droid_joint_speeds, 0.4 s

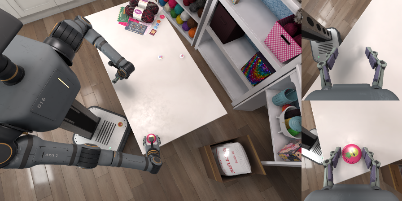R joints 37 -11 29 31 -82 64, 485 36 760, -29 60 -74, 90 43 0, 64. L joints -41 42 121 37 -104 13, 128 343 805, -49 9 -87, 15 99 2, 80. Torso joints 778. Camera 523 -84 1832, -11 31 -94, 94 34 0

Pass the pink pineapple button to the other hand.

[0.00, 0.00, 0.00, 0.00, 0.00, 0.00, 0.27, 0.53, -0.36, -0.19, -0.19, 0.08, -0.38, 0.24, 0.000]
